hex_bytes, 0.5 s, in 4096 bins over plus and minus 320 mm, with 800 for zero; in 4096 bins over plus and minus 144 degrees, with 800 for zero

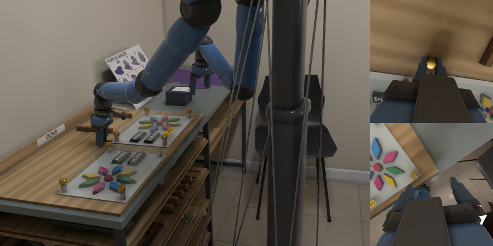R 39 561 1956, -12 97 22, 67 -9 74, 94. L -383 683 1661, -16 98 6, 31 0 95, 24. Base. Camera 1533, -2 35 94, 100 5 0

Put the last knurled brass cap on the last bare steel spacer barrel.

8008008008008008000007617CC663800800800D46800800800
